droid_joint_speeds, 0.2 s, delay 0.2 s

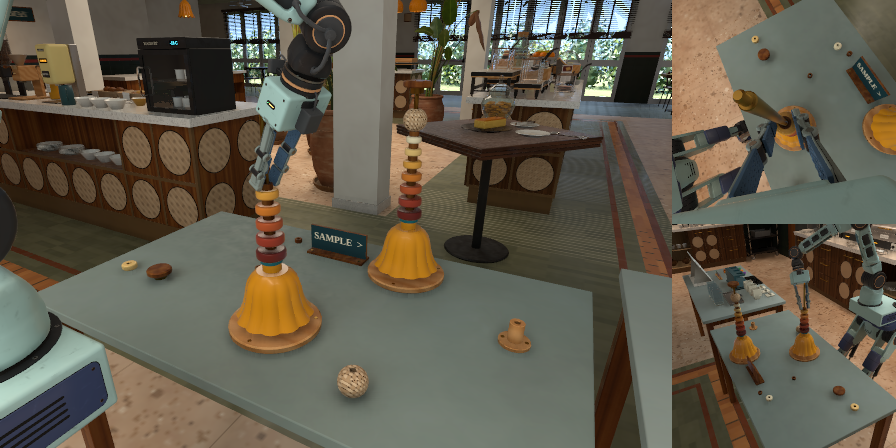R joints 4 19 -22 105 39 70 -120, 482 -33 319, 11 49 -87, 98 -21 0, 29. Torso joints 332. Base. Camera -106 -493 524, 81 44 -38, 48 -88 0

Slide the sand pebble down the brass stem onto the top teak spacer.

[-0.05, -0.11, 0.01, -0.06, -0.06, 0.09, 0.16, 0.70, 0.000, 0.000, 0.000, 0.00]
